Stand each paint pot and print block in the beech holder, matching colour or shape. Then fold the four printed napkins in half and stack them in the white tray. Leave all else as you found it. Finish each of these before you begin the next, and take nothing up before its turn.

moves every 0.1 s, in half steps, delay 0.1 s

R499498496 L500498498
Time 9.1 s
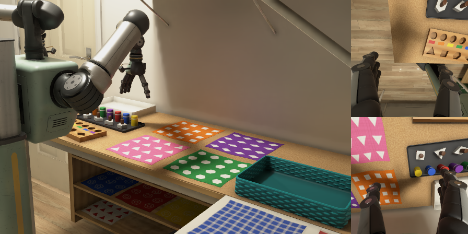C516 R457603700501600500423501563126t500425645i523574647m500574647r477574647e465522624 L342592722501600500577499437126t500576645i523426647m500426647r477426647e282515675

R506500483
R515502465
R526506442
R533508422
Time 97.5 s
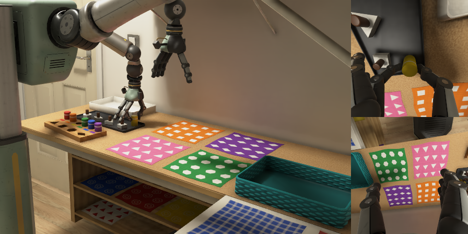C516 R500566607500600500423500564126t500425645i523574647m500574647r477574647e497487534 L455637711500600500577500563027t500523645i523406636m500479646r477406637e392524709

Li500507504
Li500506503r500503502
Li500506503r500504502
hold
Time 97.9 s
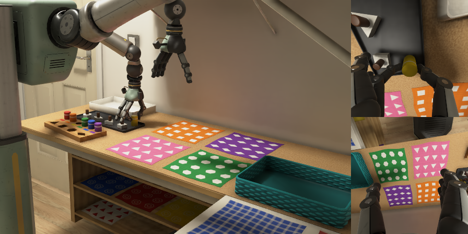C516 R500566607500600500423500564126t500425645i523574647m500574647r477574647e497487534 L455637711500600500577500563027t500523645i523415641m500479646r477412640e392524709

Li500503502
Li500503502r500503502
Li500503502r500504502
hold
hold
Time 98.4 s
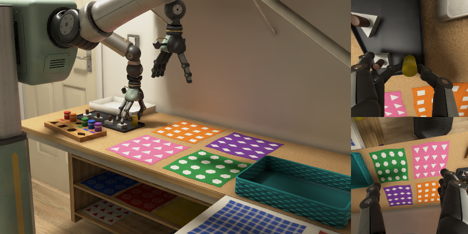C516 R500566607500600500423500564126t500425645i523574647m500574647r477574647e497487534 L455637711500600500577500563027t500523645i523420644m500479646r477417643e392524709

hold
L496480501i500501501r500502500
L496460501
L496442499r500502501
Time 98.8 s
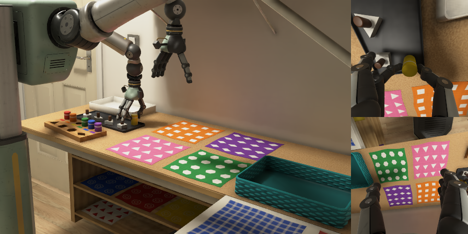C516 R500566607500600500423500564126t500425645i523574647m500574647r477574647e497487534 L455635711500600500577500563027t500523645i523421645m500479646r477421644e391523709

L492434497e490450503
L475440496500498500500e479454511
L454454492500496500500
L436476491500494500500
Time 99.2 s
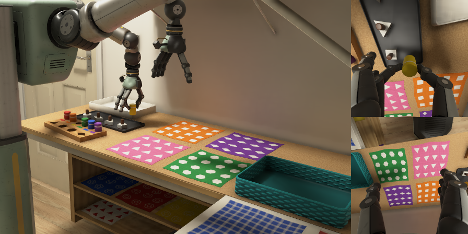C516 R500566607500600500423500564126t500425645i523574647m500574647r477574647e497487534 L452622710500600500577500564027t500523645i523422645m500479646r477422645e388514711

L426490491500494500500
L424498489498494500500
L426498489498494500500
L426498489500494500500
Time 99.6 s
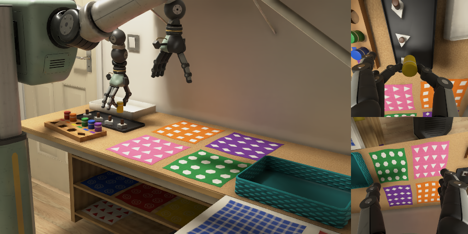C516 R499566607500600500423500564126t500425645i523574647m500574647r477574647e497487534 L436620708500600500574500568027t500523645i523422645m500479646r477422645e375510719

L425498487500494500500
L423500487500494500500
L424500489500492502500e450490515
L424498491500492502500
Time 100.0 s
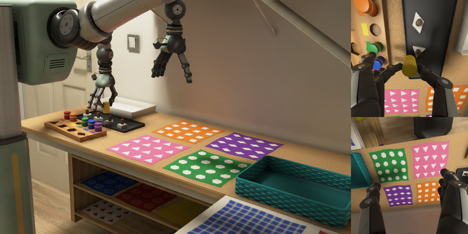C516 R500566607500600500423500564126t500425645i523574647m500574647r477574647e497487533 L420620705500600500570499571027t500523645i523422645m500479646r477422645e362509724

L426498489500494500500
L426498489498494500500
L424500489498494500500
L428506488500494500500
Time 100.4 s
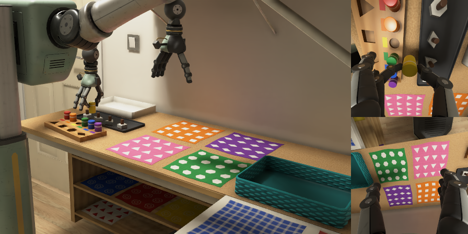C516 R499566607500600500423500564126t500425645i523574647m500574647r477574647e497487533 L404620703500600500567500575027t500523645i523422645m500479646r477422645e349508727

L435516485500494500500e445534510
L454532486e463546509
L474546488e493540505
L486540490
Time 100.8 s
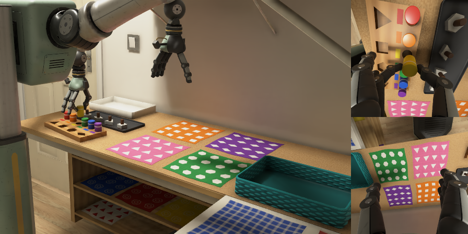C516 R499566607500600500423500564126t500425645i523574647m500574647r477574647e497487534 L392626700500600500564500577027t500523645i523422645m500479646r477422645e337514729

L493528491
hold
L498502498
hold
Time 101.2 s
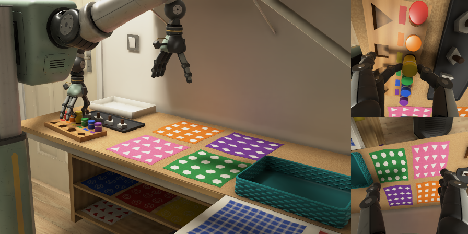C516 R499566607500600500423500564126t500425645i523574647m500574647r477574647e497487534 L391631699500600500564500577027t500523645i523422645m500479646r477422645e338518730

L498500498
hold
hold
L500500500
L500502500
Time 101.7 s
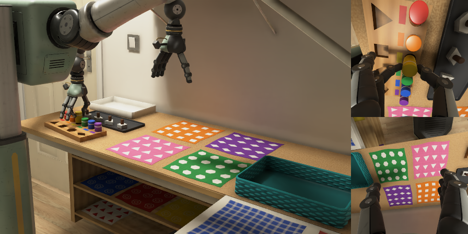C516 R499566607500600500423500564126t500425645i523574647m500574647r477574647e497487534 L391631699500600500564500577027t500523645i523422645m500479646r477422645e338518730

L498504500
L498504500
hold
L500502500
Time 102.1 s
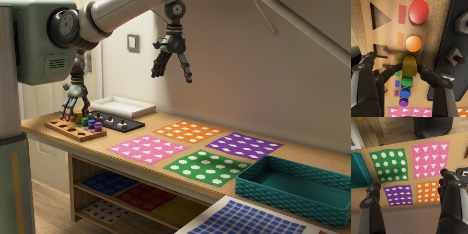C516 R499566607500600500423500564126t500425645i523574647m500574647r477574647e497487534 L391632699500600500564500577027t500523645i523422645m500479646r477422645e338519730

hold
hold
L498498498
hold
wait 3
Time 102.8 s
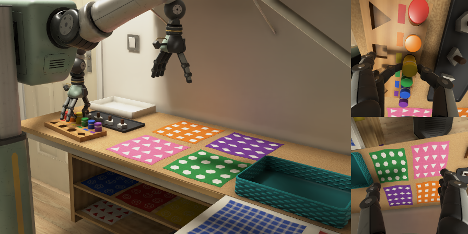C516 R499566607500600500423500564126t500425645i523574647m500574647r477574647e497487534 L391632699500600500564500577027t500523645i523422645m500479646r477422645e339519730

L496500501
hold
L498502498
L498502498
L498504498
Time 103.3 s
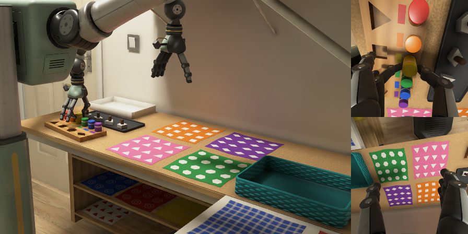C516 R499566607500600500423500564126t500425645i523574647m500574647r477574647e497487534 L391633699500600500564500577027t500523645i523422645m500479646r477422645e338520730

L498506498
L498506498
L498506498
L498508500
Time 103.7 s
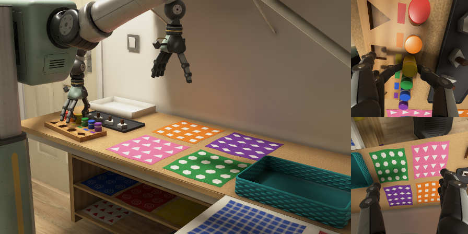C516 R499566607500600500423500564126t500425645i523574647m500574647r477574647e497487534 L391634699500600500564500577027t500523645i523422645m500479646r477422645e339521730

L498508500
L498506500e496512501
Le496510501
L498500498
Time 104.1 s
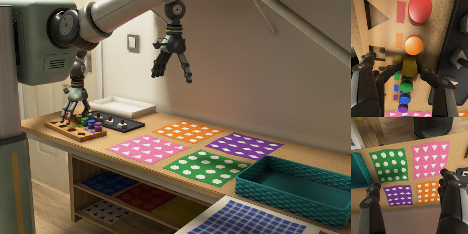C516 R499566607500600500423500564126t500425645i523574647m500574647r477574647e497487534 L391636699500600500564500577027t500523645i523422645m500479646r477422645e339522730

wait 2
Lt500493498m500509498
Lt500498499m500503499
Lt500501500m500499500
hold
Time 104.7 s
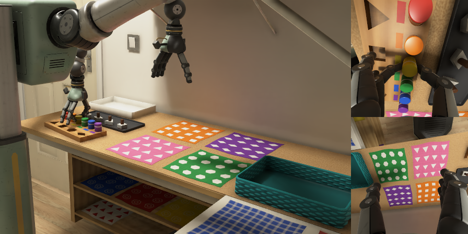C516 R499566607500600500423500564126t500425645i523574647m500574647r477574647e497487534 L391636699500600500564500577029t500524645i523422645m500478647r477422645e338523730

Lt500501500
Lt500501500m500499500
Lt500503500m500497500
Lt500508500i500492496m500493500r500492496
Lt500510500i500486492m500490500r500486492
Li500483489r500481488
Li500484489r500487491
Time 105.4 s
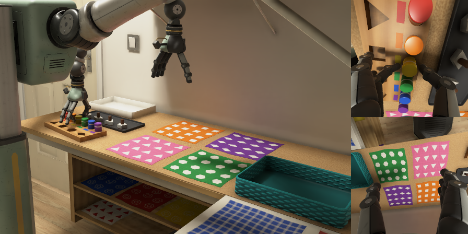C516 R499566607500600500423500564126t500425645i523574647m500574647r477574647e497487534 L391636699500600500564500577042t500531645i523415642m500471647r477415642e338523730

Lt500502500i500489491r500489492
Li500493494r500493495
hold
Li500496496
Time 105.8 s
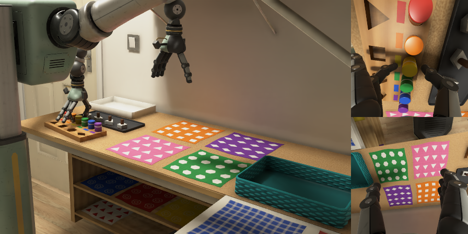C516 R499566607500600500423500564126t500425645i523574647m500574647r477574647e497487534 L391636699500600500564500577051t500535645i523401632m500466647r477399631e338523730

Li500496496r500498498
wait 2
L498482500t500497500m500503500r500498498
L498464502t500495500m500505500
L503452508500498500500m500505500
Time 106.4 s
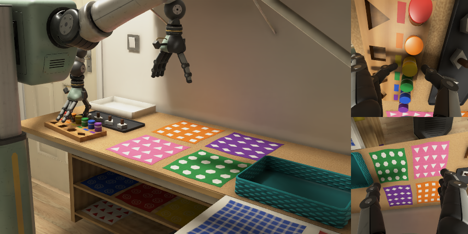C516 R499566607500600500423500564126t500425645i523574647m500574647r477574647e497487534 L391635699500600500564500577050t500535645i523402633m500467647r477399631e338522730

L510448517500496500500t500495500m500505500
L523464535500494500500t500497499i500496496m500504499r500498498
L534486552500492500500t500494499i500498498m500509498r500501500
L537498557500492500500t500500501i500495496m500501500r500497498
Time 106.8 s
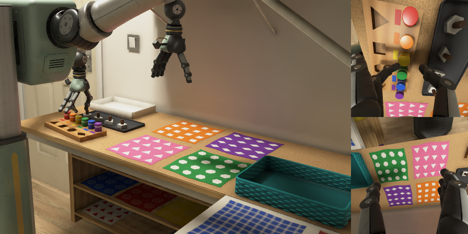C516 R499566607500600500423500564126t500425645i523574647m500574647r477574647e497487534 L394625703500600500562500579039t500530645i523402633m500473646r477400631e336517729

L539500557500492500500t500497500i500496496m500504500r500497497
L539498557500492500500t500501500m500497501e528496498
L536500555500492500500i500496496r500496496e530496498
L531512550502492500500t500501500i500498498
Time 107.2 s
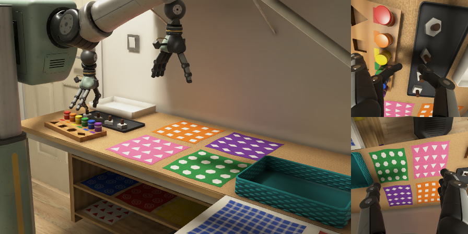C516 R499566607500600500423500564126t500425645i523574647m500574647r477574647e497487534 L403625716500600499557501582033t500527645i523402633m500476646r477401633e340516729

L526528541502492500500r500496496
L516542524
L505548507i500498498
L498542500
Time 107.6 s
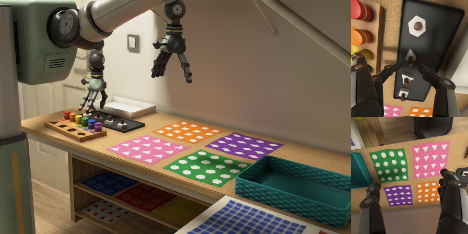C516 R499566607500600500423500564126t500425645i523574647m500574647r477574647e497487534 L409631725499600500553500585036t500528645i523403634m500474646r477402633e346519729

L496528499r500496496
L498512498
hold
L498500498i500495496r500496496
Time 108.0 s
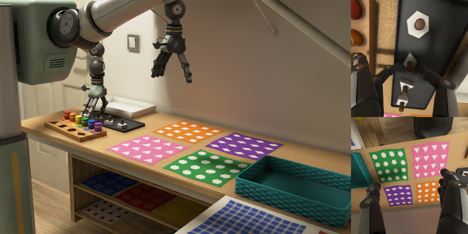C516 R499566607500600500423500564126t500425645i523574647m500574647r477574647e497487533 L409638725500600500553500585037t500528645i523405635m500474646r477402633e348524729

hold
hold
Li500496496r500494494
Lt500499500i500497497m500501500r500495496
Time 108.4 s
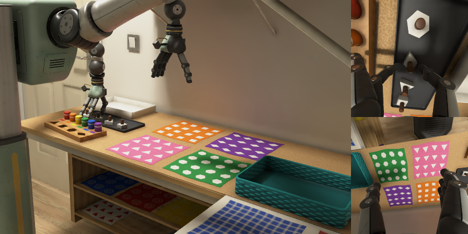C516 R499566607500600500423500564126t500425645i523574647m500574647r477574647e497487534 L409638725500600500553500585037t500528645i523401632m500474646r477402633e348524729

L498498500t500496500m500505500
L498498502
Lt500496500m500505500
Lt500496500m500505500
